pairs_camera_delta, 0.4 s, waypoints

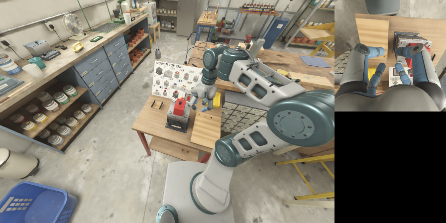R 176 -35 608, 0 60 80, -50 -69 52, 45, tips 0 -32 157, 32 0 158, 0 32 158, -32 0 157. Base. Camera 746, 0 -60 -80

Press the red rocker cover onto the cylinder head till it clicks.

done
